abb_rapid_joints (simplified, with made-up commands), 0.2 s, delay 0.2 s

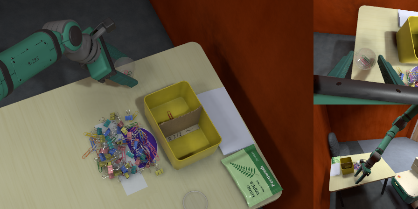R joints -122 -37 71 70 6 -39 -120, 665 -38 36, 57 -4 -82, -6 -100 0, 73. Camera 371 -685 1224, 24 39 -89, 91 -41 7
MoveAbsJ [-121.6,-36.9,70.7,70.1,5.6,-39.0,-119.7], v10, fine, tool0;
g_MoveTo 72.7;

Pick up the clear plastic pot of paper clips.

MoveAbsJ [-121.6,-36.9,70.7,70.0,5.6,-39.0,-119.6], v10, fine, tool0;
g_MoveTo 66.7;
